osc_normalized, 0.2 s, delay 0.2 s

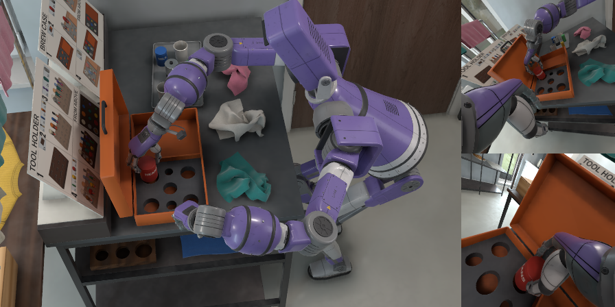R 666 76 884, 0 1 -100, 94 34 0, 48, tips 16 14 124, 24 77 126, 6 77 125, -10 43 56. L 538 374 982, 0 0 -100, -50 87 0, 32, tips 15 -23 124, 21 -70 126, 4 -70 125, -12 -70 122. Base. Camera 523 1233 2507, -6 -58 -81, -99 12 -2

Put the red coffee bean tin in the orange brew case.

[-0.002, 0.000, -0.030, 0.006, 0.004, 0.000, 0.32, 0.000, 0.000, 0.000, 0.000, 0.000, 0.000, 0.000, 0.000, 0.000, 0.000, 0.000, 0.000, 0.000, 0.000, 0.000, 0.000, 0.000, 0.000, 0.34, 0.000, 0.000, 0.000, 0.000, 0.000, 0.000, 0.000, 0.000, 0.000, 0.000, 0.000, 0.000, 0.000, 0.000, 0.000]
